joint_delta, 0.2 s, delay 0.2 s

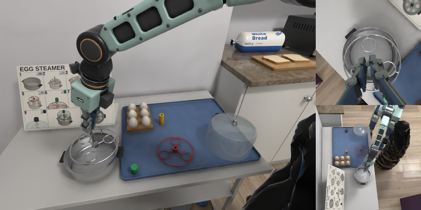R joints 0 60 0 55 -4 43 10, 793 -16 194, 37 -5 -93, -14 -99 0, 9. Torso joints 366. Base. Camera 485 306 544, 21 -79 -57, -97 -25 0

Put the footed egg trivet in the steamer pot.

R507589507401504508487491
